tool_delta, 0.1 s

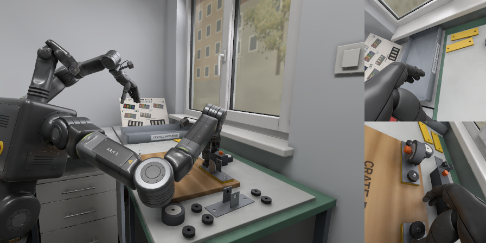R 102 275 759, 0 100 0, 8 0 100, 76, tips 15 1 124, 23 92 126, 6 92 125, -10 40 66, -22 39 59. L -268 56 1016, 0 100 0, -49 0 -87, 96, tips 15 12 123, 21 -106 124, 4 -106 125, -13 -107 122, -28 -104 102. Base. Camera 335, 0 15 99, 100 -2 0

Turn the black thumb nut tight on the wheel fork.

R500498501500500500497t500503500i500498500m500497500r500501499l501500500 L500500500500500500500 B500500500
